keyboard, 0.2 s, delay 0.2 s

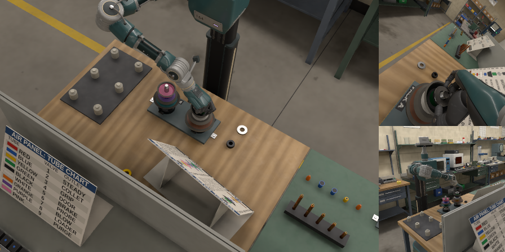R 101 1505 1003, 1 100 0, 83 0 -55, 28, tips 16 17 107, 17 76 107, 6 45 63, -10 43 56, -22 42 51. Base. Camera 2506, 3 85 52, 100 -4 0

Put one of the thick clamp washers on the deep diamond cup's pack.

> z10 thumb -1 0 -1 middle 0 0 3 ring 1 -2 3 little 1 -1 3
